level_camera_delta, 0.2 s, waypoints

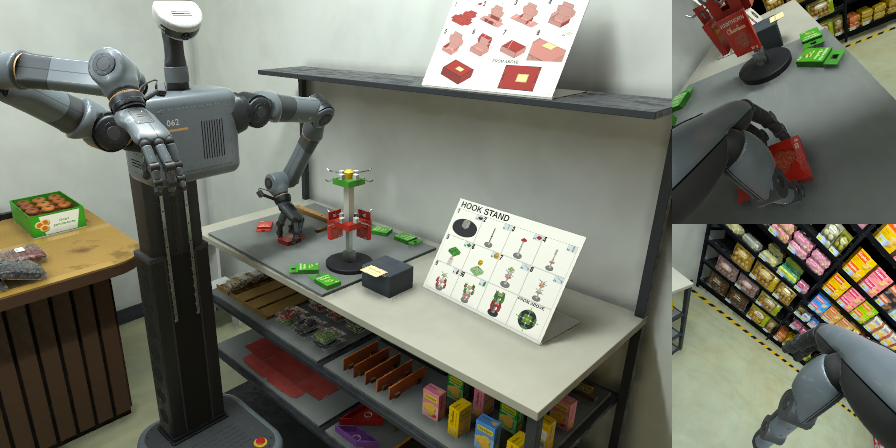R -334 286 1015, 0 100 0, 68 0 -73, 96, tips 17 -13 122, 29 106 123, 6 107 125, -18 107 121. L -188 775 1917, -17 97 -17, -83 -4 56, 33, tips 16 -12 124, 26 -79 125, 6 -44 72, -13 -41 65. Base. Camera 806, 0 35 94, 100 1 0

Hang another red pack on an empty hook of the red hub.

R500500500 L500479500500500500485t501489499i499511499m500500497r500500497 B500500500
